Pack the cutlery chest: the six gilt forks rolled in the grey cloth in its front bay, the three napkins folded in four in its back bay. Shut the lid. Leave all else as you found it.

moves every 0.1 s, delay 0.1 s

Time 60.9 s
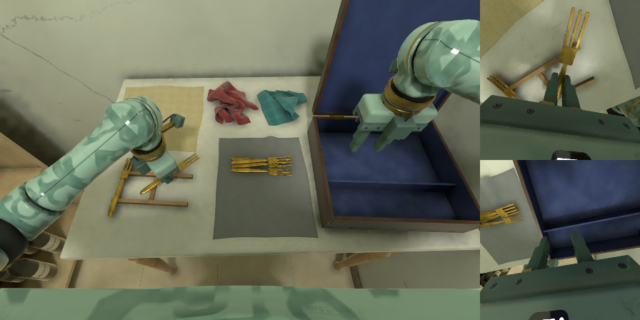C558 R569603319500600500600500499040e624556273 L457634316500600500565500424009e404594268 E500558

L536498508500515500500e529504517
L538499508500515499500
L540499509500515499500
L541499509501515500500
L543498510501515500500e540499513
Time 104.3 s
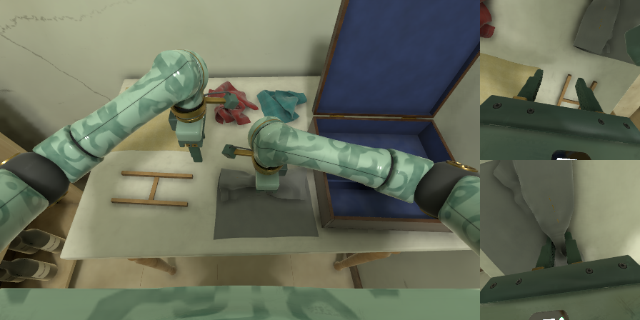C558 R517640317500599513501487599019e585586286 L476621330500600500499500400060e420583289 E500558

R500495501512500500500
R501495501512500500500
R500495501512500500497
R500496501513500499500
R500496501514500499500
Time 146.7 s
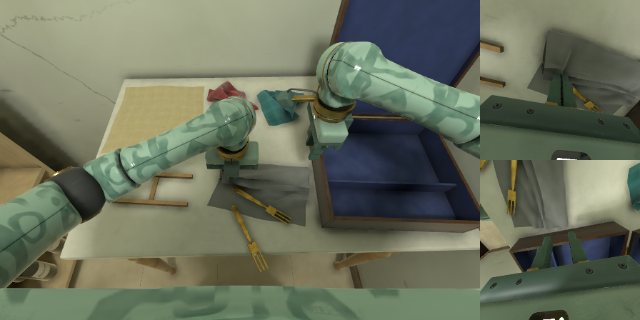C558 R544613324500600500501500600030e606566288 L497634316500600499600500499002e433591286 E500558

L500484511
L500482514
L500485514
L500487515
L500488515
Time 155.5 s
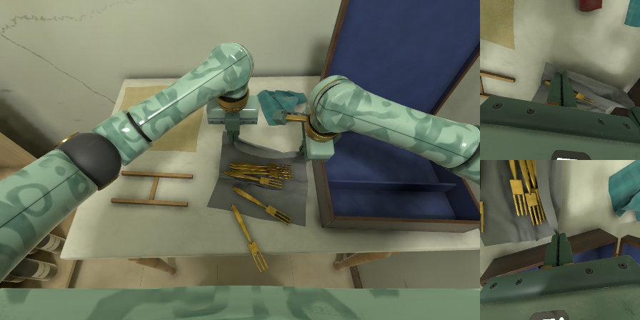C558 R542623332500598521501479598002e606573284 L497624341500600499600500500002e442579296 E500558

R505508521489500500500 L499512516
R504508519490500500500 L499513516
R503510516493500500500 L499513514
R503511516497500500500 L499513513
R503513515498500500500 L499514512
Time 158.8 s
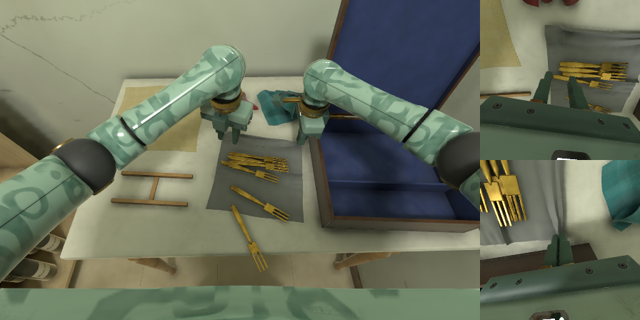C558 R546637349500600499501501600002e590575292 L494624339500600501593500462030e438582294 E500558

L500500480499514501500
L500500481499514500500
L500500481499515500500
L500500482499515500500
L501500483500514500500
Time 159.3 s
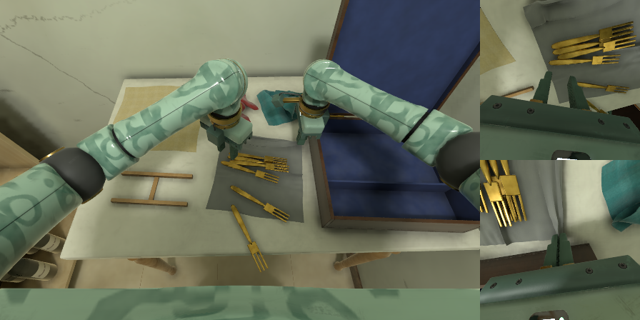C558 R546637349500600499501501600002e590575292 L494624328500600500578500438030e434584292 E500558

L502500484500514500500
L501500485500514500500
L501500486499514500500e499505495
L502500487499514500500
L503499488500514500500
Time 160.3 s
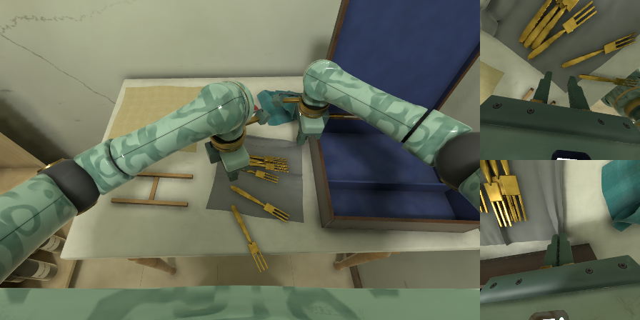C558 R546638349500600499501501600002e590575292 L496625315500600500536500407030e432588289 E500558

hold
L502500491500506500496
L505500483500513500500e497497502
L506501481500516500500
L505501482500516500500
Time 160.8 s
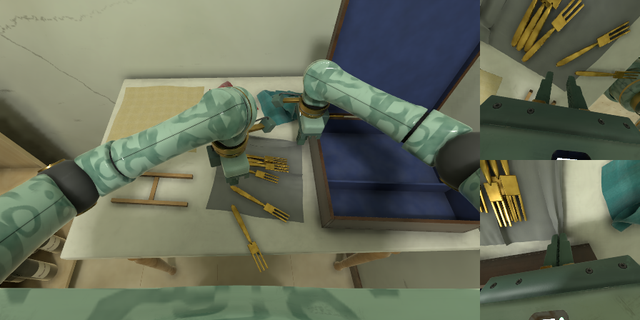C558 R546638349500600499501501600002e590575292 L497625312500600500524500403026e431587289 E500558

L505501481500516500500
L505501482500516500500
L505502483499516500500
L505503484499516500500
L504503485500516500500e501499501
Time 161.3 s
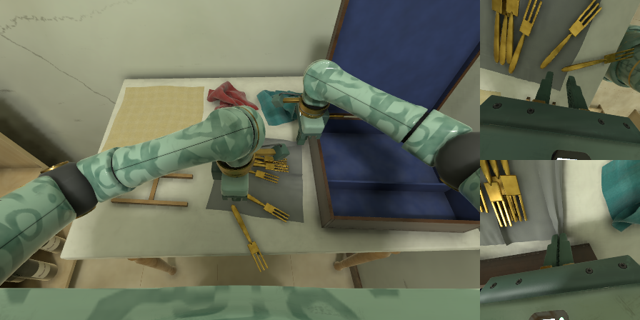C558 R546638349500600499501501600002e590575292 L500625302500600500494500400026e432589288 E500558

L504503485500516500500
L503503486500516500500
L503504487500516500500
L504504488500516500500
L504504489500515500500
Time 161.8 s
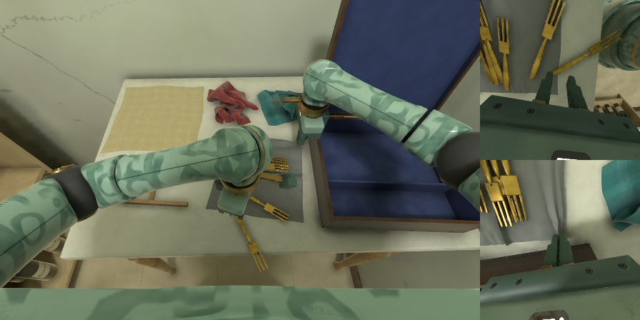C558 R546638349500600499501501600002e590575292 L502628295500600500464500407026e432590287 E500558

L503505489500516500500
L502505489500516500500e504509492
L502505491500516500500
L503505492500516500500e502503497
L502505493500516500500e500498502
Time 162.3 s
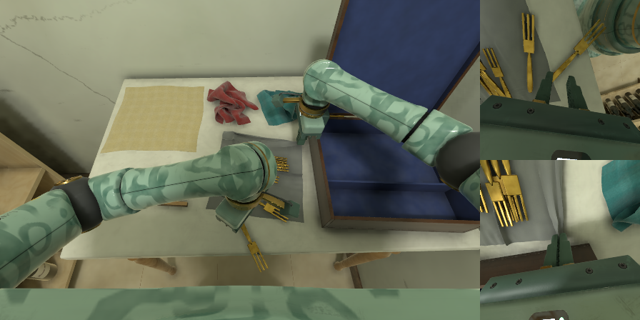C558 R546637349500600499501501600002e590575292 L504630289500600499438500421026e434594283 E500558

L501505494500516500500
L501505496500515500500
L501505496500516500500
L501506497500516500500
L500506498500515500500
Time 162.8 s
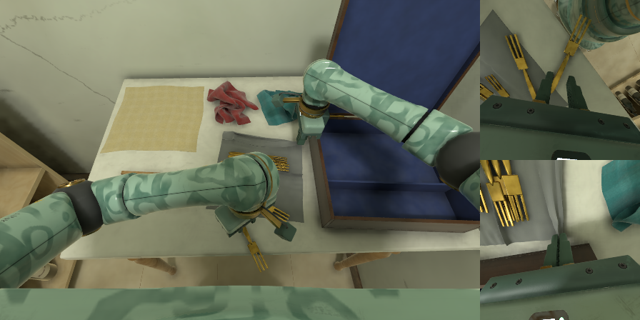C558 R546637349500600499501501600002e590575292 L505633286500600499418500443026e434595282 E500558

L500506499500509500500
L500507500
L500508500
L500509499e501507490
L500510499
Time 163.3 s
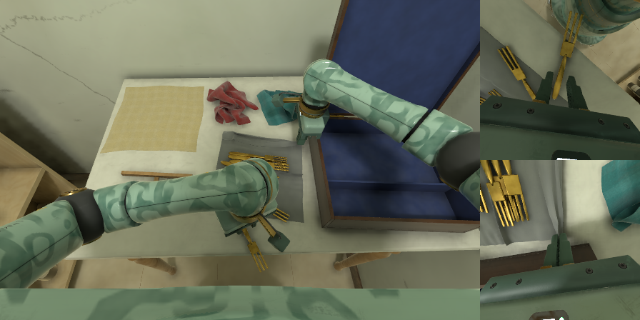C558 R546637349500600499501501600002e590575292 L505637286500600499410500456026e434597279 E500558

L500510499
L500510500
L500510500
L500506500
hold
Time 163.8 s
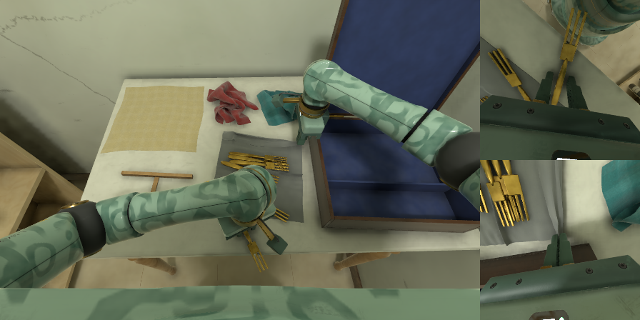C558 R546638349500600499501501600002e590575292 L505643286500600499410500456026e435601275 E500558

hold
L499502500500500500497
hold
L500502500501500500497
hold
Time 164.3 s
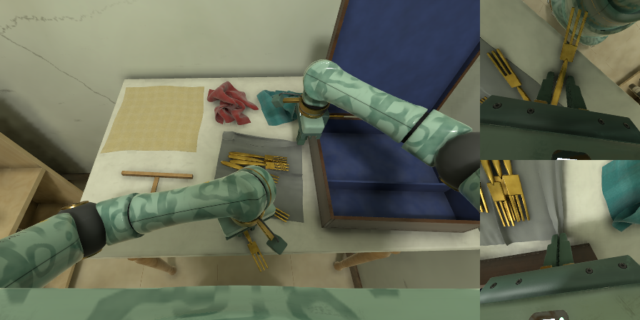C558 R546638349500600499501501600002e590575293 L505643286500600499410500456023e434601275 E500558

L500502500500500500497
hold
L500502500500500500497
hold
L500502500501500500497
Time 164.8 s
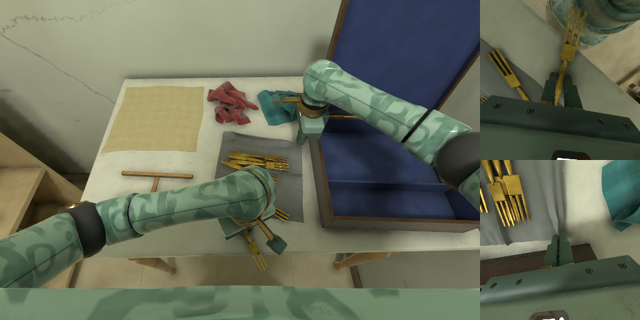C558 R546638349500600499501501600002e590575293 L505643286500600499410500456015e434601275 E500558

hold
L500502500500500500497
hold
hold
hold
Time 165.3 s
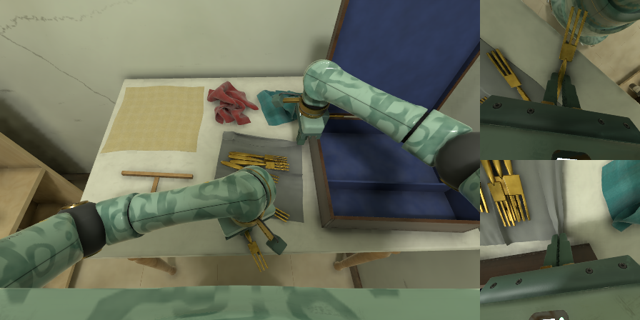C558 R546637349500600499501501600002e590575293 L505643286500600499410500456010e434601275 E500558

L500492500500499500497
L500482500
L501480500
L500485499e502494508
L500491500500494500500e501497504
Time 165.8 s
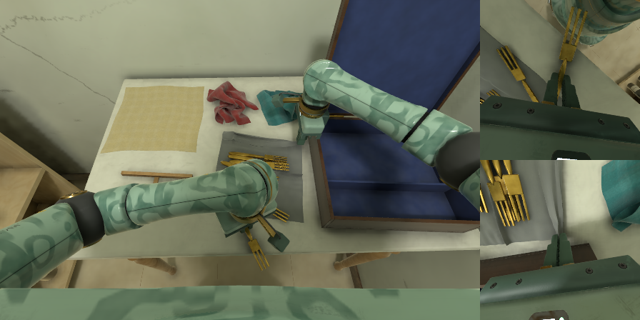C558 R546637349500600499501501600002e590575292 L505637286500600499411500455009e434598279 E500558

L501496503500488500500e501498503
L501499506500486500500
L501499509500485500500
L501499512500485500500
L502499514500486500500
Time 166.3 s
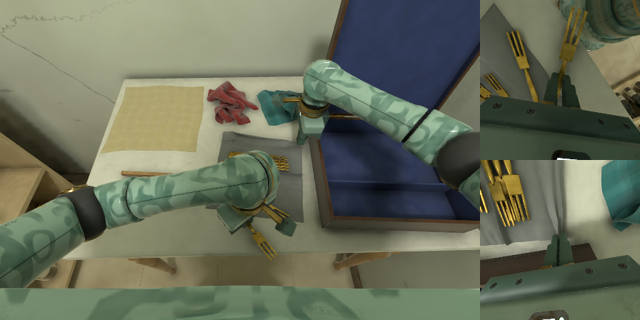C558 R546637349500600499501501600002e590575292 L505635289500600499423500436009e435596281 E500558

L503499518500486500500
L503499520501485500500
L503499523501485500500e506499502
L503500525500486500500
L504500528500486500500
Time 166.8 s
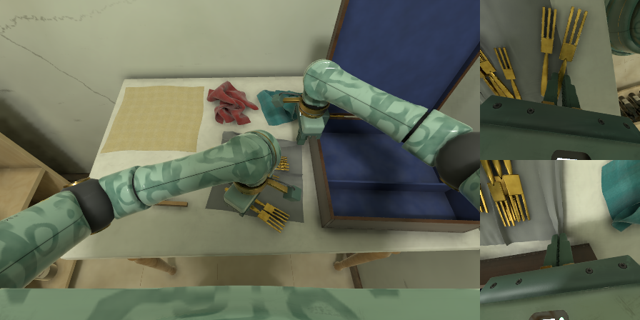C558 R546637349500600499501501600002e590575292 L506635300500600499443499418009e438594283 E500558

L504499531501485499500
L504499534501485499500
L504499535500486500500
L505499538500486500500
L506499540501485500500
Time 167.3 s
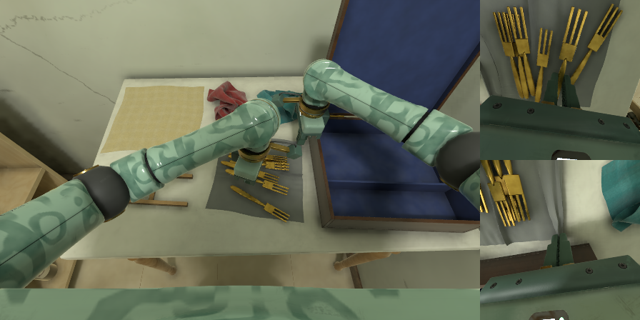C558 R546637349500600500501500600002e590575292 L509635318500600499468499405009e444590287 E500558

L506498542501485500500
L505499540501487500500
L503499526501492499500
hold
hold
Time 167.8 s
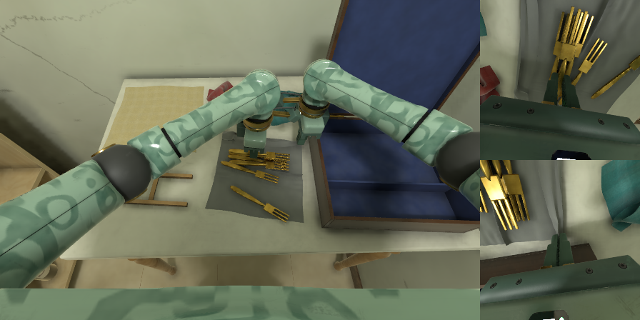C558 R546637349500600499501501600002e590575292 L511635336500600499489499401009e454583292 E500558

L499500499501500500500
L500501500
L500504501
L500508502
L500510501
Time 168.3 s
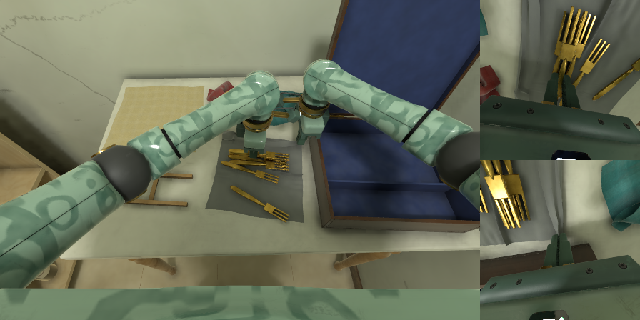C558 R546637349500600499501501600002e590575292 L511636336500600500489500401009e454583292 E500558

L500508501
L500505501
L500504501500500500511
hold
hold
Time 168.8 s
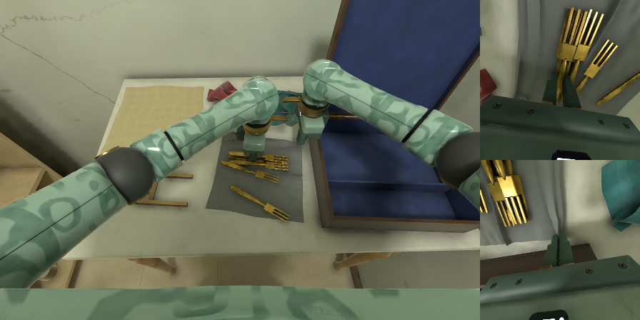C558 R546637349500600499501501600002e590575292 L511640337500600499489499401020e455583292 E500558

hold
hold
hold
hold
hold
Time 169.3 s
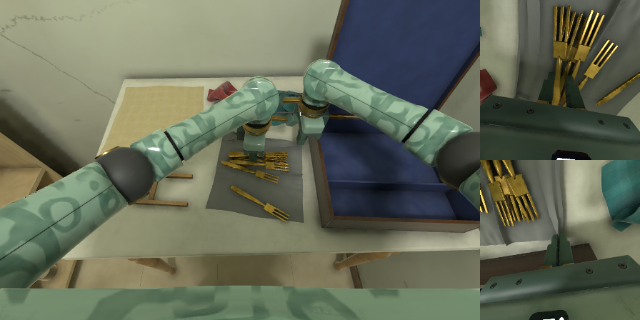C558 R546637349500600499501501600002e590575292 L511640337500600499489499401020e455583292 E500558

L500493499
L500487499
L500487498
L500491496500501500503
L500495489500506500500
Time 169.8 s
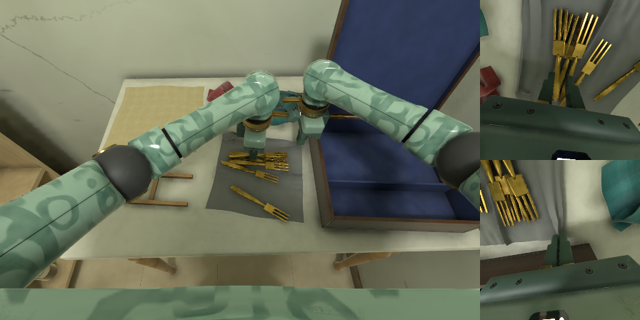C558 R546637349500600499501501600002e590575292 L511636336500600500489500401021e454583292 E500558

L500498478500512500500
L499500465500515501500e487517488
L499500455500516500500
L499501451499515500500
L498501452499515501500
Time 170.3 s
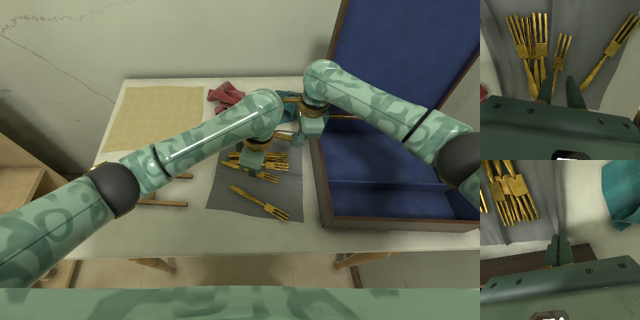C558 R546637349500600499501501600002e590575292 L511635320501600501466501406023e448589288 E500558

L499501461499515501500
L500501473499514500500
L500503486499509500500
L500503495
L500505499
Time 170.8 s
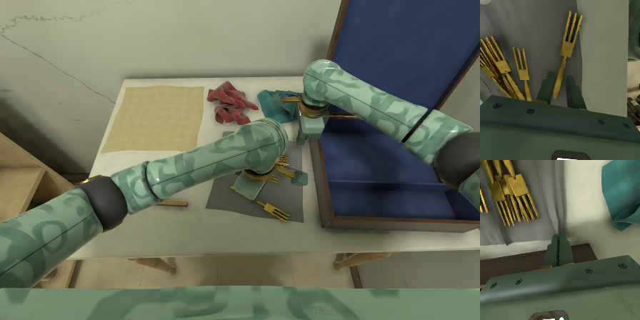C558 R546637349500600499501501600002e590575292 L511636305500600500446500416023e443594284 E500558

L500507500
L500508500
L500509499
L500511499
L500510499
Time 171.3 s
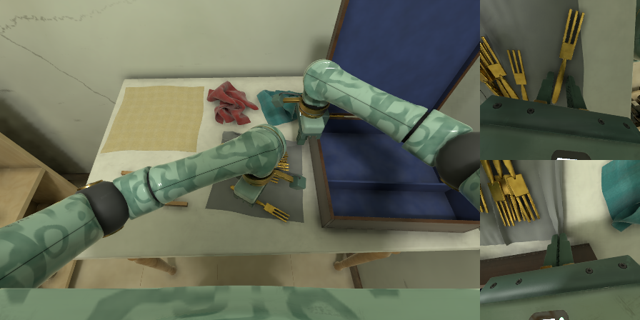C558 R546637349500600499501501600002e590575292 L510640305500600499446499416023e443595282 E500558

L500506500
hold
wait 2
L500500499500500500497
hold
L500500500500501500497
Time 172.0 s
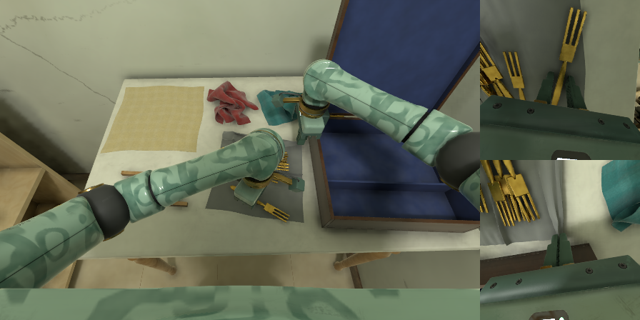C558 R546637349500600499501501600002e590575292 L511643305500600499446500416020e443596281 E500558

hold
L500500500500500500497
hold
L500500499500500500497
hold
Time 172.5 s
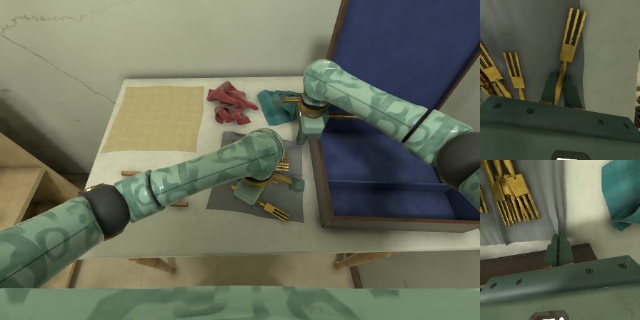C558 R546637349500600499501501600002e590575292 L511643305500600499446499416015e443596281 E500558

L500500500500500500497
hold
hold
hold
L499500499501500500497
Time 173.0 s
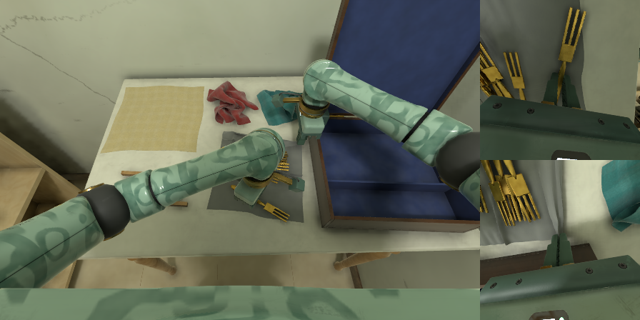C558 R546637349500600499501501600002e590575292 L511643305500600499446499416010e443596281 E500558

hold
hold
L500500500
hold
L500497500e502501499
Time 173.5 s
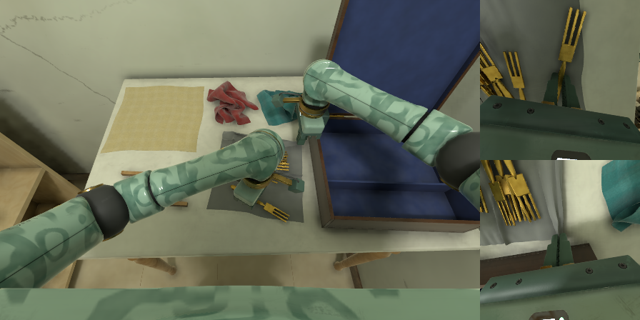C558 R546637349500600499501501600002e590575292 L510643305500600500446500416009e443596281 E500558

L500491500e502499501
L501486499
L500486500
L500488500
L500491500
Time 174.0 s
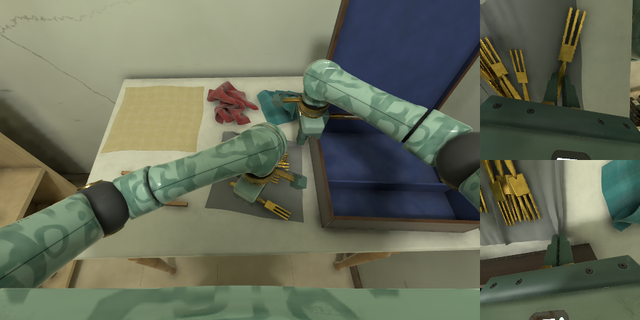C558 R546637349500600499501501600002e590575292 L510638305500600500446500416009e443595282 E500558

L500493502499496500500
L500495506499490500500
L500496513500486500500
L500497522500485500500
L501498530500485500500
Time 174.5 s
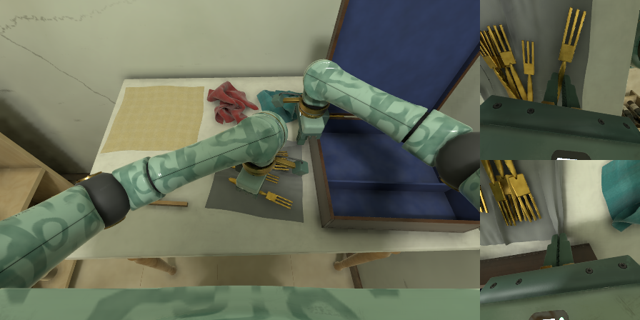C558 R546637349500600499501501600002e590575292 L511635310500600499459499409009e444593285 E500558

L501498537501485500500
L501498542501485500500e516489508
L501498547501485500500
L501498537500488500500
L500498518
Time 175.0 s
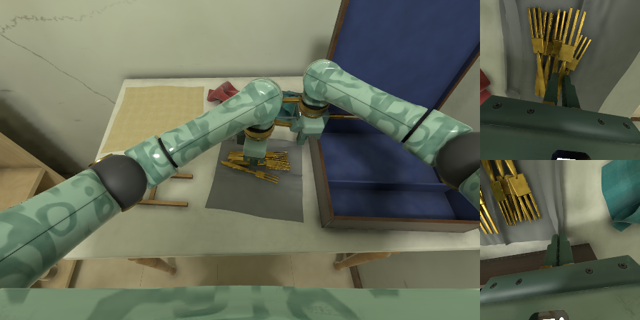C558 R546637349500600500501500600002e590575292 L511634331499600499486499401009e451586290 E500558

L500499504501499499500
hold
hold
L500505500501500500500
L500510501
